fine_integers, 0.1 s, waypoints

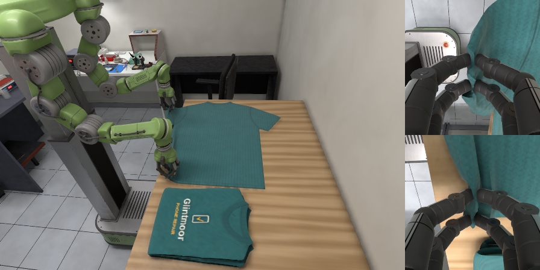R 443 -223 41, -4 0 -100, 100 -2 -4, 0, tips 18 -4 147, 18 12 146, -18 8 147, -18 -8 147. L 338 268 61, 0 1 -100, 100 -2 0, 0, tips 19 8 147, 18 -8 147, -18 -8 147, -18 9 147. Base. Camera 719 -868 809, -13 76 -64, 99 11 -7
44252,-22278,4060,-22210,-21795,389,0,1841,-430,14681,1842,1161,14632,-1842,798,14716,-1842,-768,14716,33754,26793,6082,-22388,-21982,-95,0,1860,777,14670,1842,-772,14705,-1842,-752,14674,-1842,865,14725,0,0,0

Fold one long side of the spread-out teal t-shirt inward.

45161,-22320,5123,-21878,-21478,1082,0,1842,2682,12529,1842,-2991,11677,-1842,-3609,11290,-1842,3430,11511,36055,26663,10223,-22438,-21997,20,85,1843,-2310,12640,1842,3502,11452,-1842,3425,11519,-1842,-3525,11412,-25,-2,0
